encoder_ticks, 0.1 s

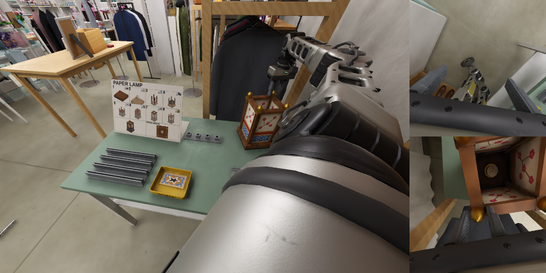R joints 21 91 -19 39 89 -91 168, 234 -757 253, 0 0 -100, 64 77 0, 33. L joints 110 105 -86 132 103 -111 81, 240 400 331, 0 0 -100, 79 -62 0, 110. Torso joints 458. Base. Head -50 45. Camera 92 -62 574, 46 -54 -71, -77 -64 0
2285,3078,1829,2493,3061,1010,3964,33,3299,3238,1072,3550,3215,788,2973,110,458,0,0,2048,1480,2559

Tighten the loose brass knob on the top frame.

2281,3082,1822,2494,3071,1014,3697,33,3299,3238,1072,3550,3215,788,2973,110,458,0,0,2048,1482,2559
